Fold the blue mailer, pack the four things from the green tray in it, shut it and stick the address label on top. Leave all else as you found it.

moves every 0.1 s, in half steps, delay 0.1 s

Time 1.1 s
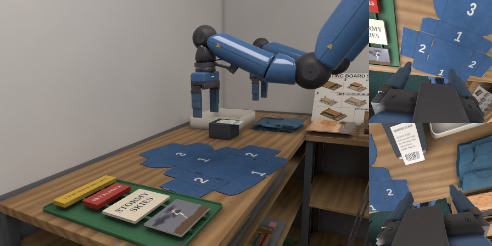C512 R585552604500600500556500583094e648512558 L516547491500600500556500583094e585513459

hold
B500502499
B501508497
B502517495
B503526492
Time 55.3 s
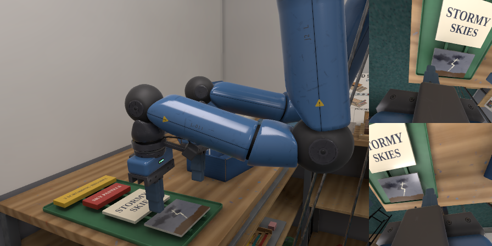C512 R506583440496600494551507586000e588533448 L483583400505600508551490586000e555538372

R502522499 L500522500
R502508499
R500500500500500500500
L500500500
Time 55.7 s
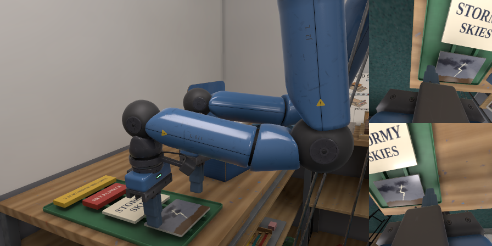C512 R505589439496600492550509586000e588533448 L482589399505600508550491586000e556538373

hold
hold
L501498497
R502498499
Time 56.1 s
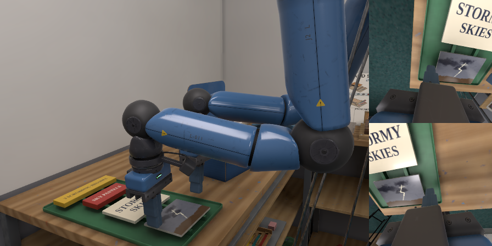C512 R505589439496600493550508586000e588533448 L482589399505600508550491586000e556538372

hold
hold
L499500498
hold
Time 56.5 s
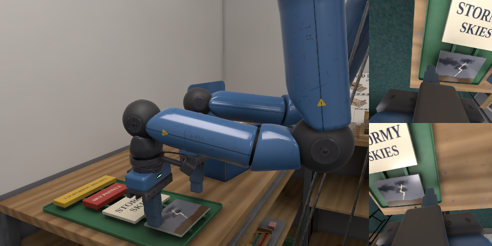C512 R506588439496600493550509586000e588533448 L482588399504600507550491586000e556538372

R499506498 L502506499
R496516495 L504516501500498500500
R496528493 L505528502
R498536494 L503536503
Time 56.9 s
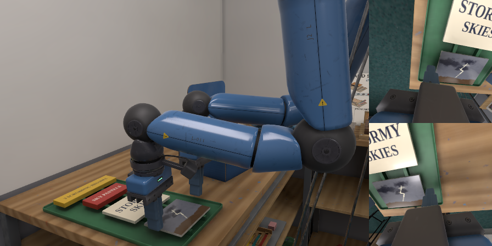C512 R505591438496600493550509586000e587533448 L483591399504600508550491586000e556538372

R498530494 L504532505
R495514491 L507516508
R494504487 L508502512
R493500485 L508498512
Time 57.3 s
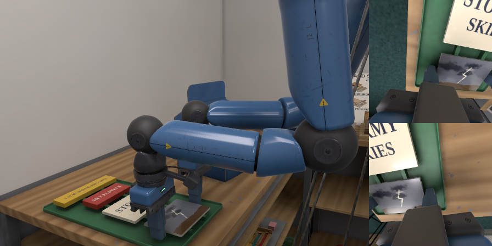C512 R504596436496600493550508586000e586532447 L484596400505600507550491586000e557537372

R494498489 L506500511
R496498493
hold
hold
R496480493 L504482505
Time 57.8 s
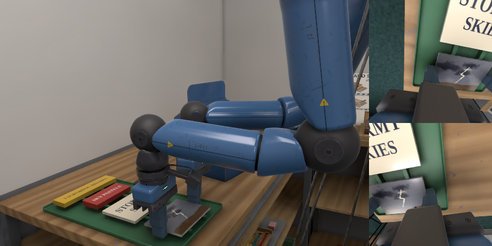C512 R504596435497600494550507586000e585532447 L484596402504600507550492586000e557537371

R497460497 L505462509
R505438513 L512440528502502499500
R515426537497502503500 L520428552502504499500
R529436566496506501500 L530438583503506497500
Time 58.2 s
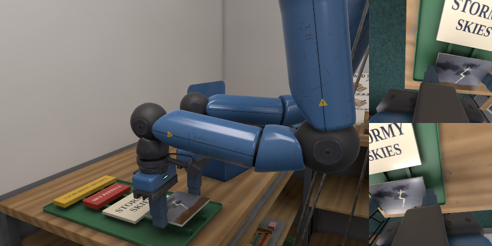C512 R504589437496600494550507586000e586532447 L485589403504600506550493586000e557537371

R541454590498506501500 L541456607503508497500
R545468601498506501500 L543468619504508499500
R546474603498508501500 L546474622504508499500
R548480604498508501500 L546480622503508497500
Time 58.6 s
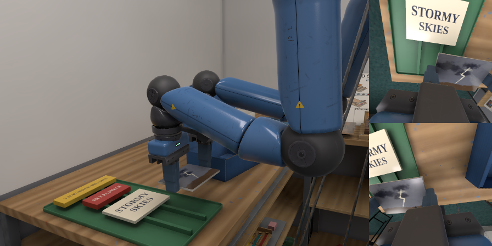C512 R513578456496600494554508584000e594535452 L492578423504600506554493584000e549538370

R548486604498506501500 L546484624505508496500
R547490607498506501500 L546490624506508498500
R548496608498506501500 L546494624504508499500
R548498608500506500500 L547498626503508497500
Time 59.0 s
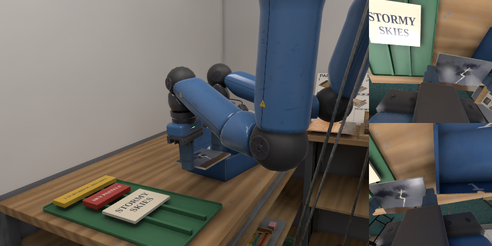C512 R524575480495600493559508580000e600536457 L502575449504600506559493581000e539539380

R548500608500506500500 L547500626503508497500
R547502607499506503500 L546500624504506499500
R547502607499506503500 L548498623506506498500
R547502602500506500500 L547498619506508498500
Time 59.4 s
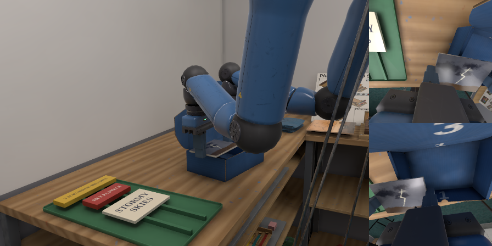C512 R535575505495600493563508577000e602536463 L511576475505600505562493578000e534536398

R543500595500506500500 L544498612504508499500
R531500572 L533498586
R519500544500502500500 L523496556
R508500516 L514496529503502497500
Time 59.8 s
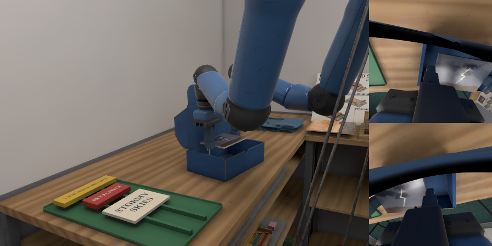C512 R546576527495600494566508575000e601534472 L520576498505600505566493575000e533529418

hold
R496498493499500503500 L504496505
hold
L504496507504500499500
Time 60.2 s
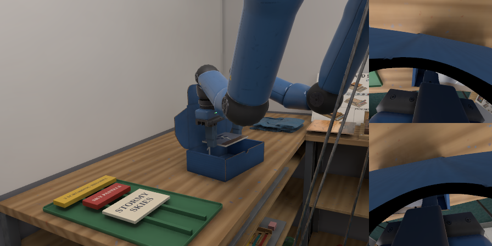C512 R546576528495600494567508574000e601534473 L521576499505600505566493575000e533528419

R499500496
hold
hold
hold
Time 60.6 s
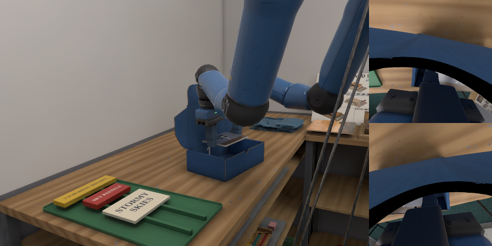C512 R547576529495600494567508574000e601534473 L521576500505600505566492575000e533528419

R496514493 L504514505
R494534494 L502532506
R494558496 L502554506
R496574495 L504572505
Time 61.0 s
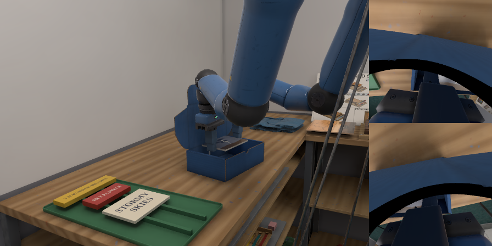C512 R546581528495600494567508574000e601534472 L521581500505600505566492575000e533528418

R498574494 L506572504
R498562494 L506560504
R498544494 L504540505
R497528492 L504524505
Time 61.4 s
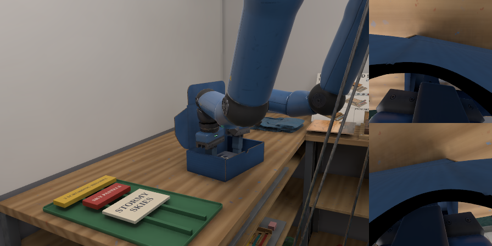C512 R546596528495600494566508574000e602534472 L521596499505600505566493575000e533528418

R496514493 L504512505
R496504495
hold
hold
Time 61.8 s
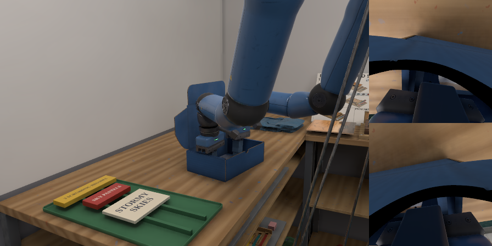C512 R546598528495600495567508574000e602534472 L521598499505600506566492575000e533528419

R503502501 L497500499
R509498508 L493496492
R509484508 L493484492
R503466503 L495466498
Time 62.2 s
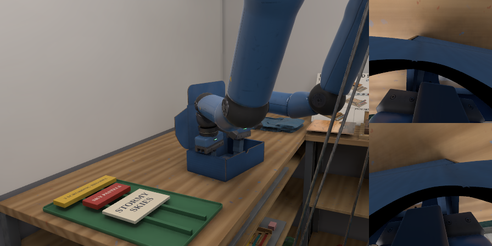C512 R547598529494600494566509574000e602534472 L520598498506600506566492574000e533529417

R501440502 L498440501
R500416500 L500416500
R499402498 L499402498
R495402491 L495402491
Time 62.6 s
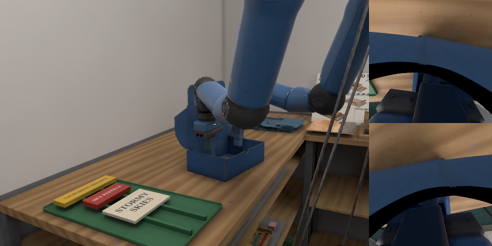C512 R547583530494600494566509574000e602534472 L520583498506600507566491574000e533529416

R472428467501498502500 L473428465500498500500
R446460442503496501500 L450460435500496500500
R432488426500494500500 L437488414497494499500
R426502420497494497500 L430504407497494499500
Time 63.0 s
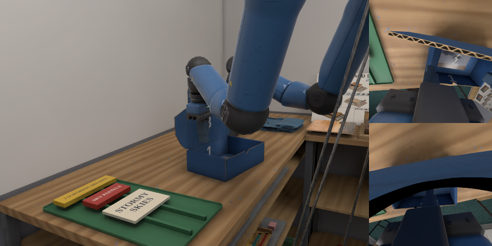C512 R540569521493600495565508576000e599534471 L512569489506600507565491576000e531531412

R425508418497494497500 L430510406500494500500
R425508418498492501500 L430510407500494500500
R428510419499494503500 L433510409498494501500
R429510421500494500500 L433510409498494501500
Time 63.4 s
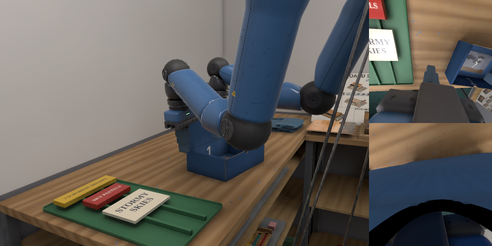C512 R521572501495600493561509579000e591532466 L494571465506600507561490579000e530536395

R429508421500494500500 L430510407498494501500
R428508419498494501500 L430512406498492501500
R425510418499494503500 L430512406499492503500
R426508420501494502500 L430510407499494503500
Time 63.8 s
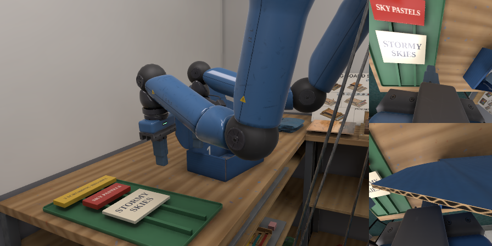C512 R507573485496600493557508581000e585530464 L481573447506600507557491582000e531537389

R428508419500494500500 L430510407498494501500
R429510421498494501500 L431510409500494500500
R427512421499492503500 L431514409500494500500
R430518425501494502500 L432520413498494501500
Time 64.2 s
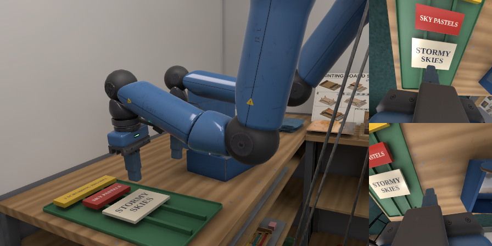C512 R490576467496600493553509584000e573525459 L466576427505600508553490584000e530538384

R446534440500496500500 L445536430
R463548460500496500500 L462550452499496503500
R481546481 L482548477
R497536497499500503500 L496536493
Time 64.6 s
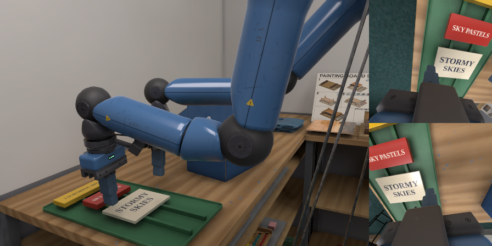C512 R479584455497600493550508586000e561517454 L455584414505600508550491586000e527538382

R503520503 L502520499
L503506501
hold
hold
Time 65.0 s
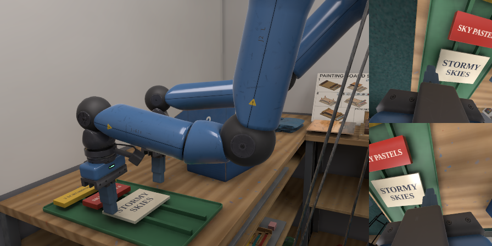C512 R479588455495600492550509586000e560516454 L455588414504600508550491586000e527538382

R499514496 L499514503
R496528495 L499528504
R496536495 L501536504
R499536496 L504536505
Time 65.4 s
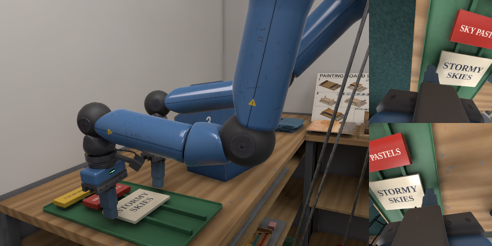C512 R478592454496600492550509586000e559515454 L455592414504600507550491586000e527538382

R497522492 L505522509
R494506487 L506506513
R491498486 L508500512500502500500
R494500487 L508500510
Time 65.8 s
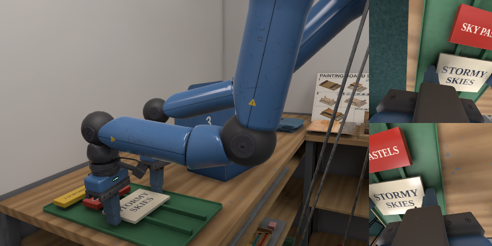C512 R477596452495600492550509586000e556512453 L456596416504600507550491586000e528538382

L504500507
hold
hold
R497482492 L504482507
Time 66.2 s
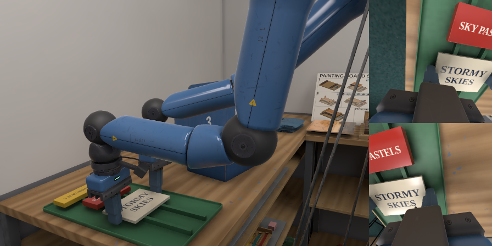C512 R477596452496600493550508586000e555511453 L457596417504600507551492586000e528538382

R499462496 L505462509
R510440509498500501500 L516440522
R527426524498502501500 L531428540503502497500
R550436548498504501500 L550436567503506497500
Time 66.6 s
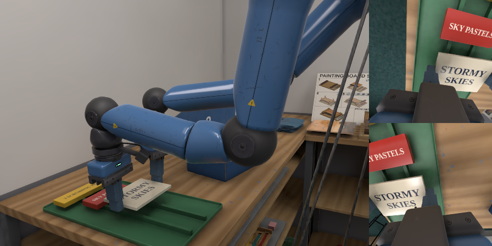C512 R479587454496600494551507586000e559515453 L458587419504600506551492586000e528538382

R567454572498506501500 L566454589502508499500
R577468584496508501500 L577468601502508499500
R580472585496508501500 L578474604503508497500
R580478585498506501500 L578478604503508497500
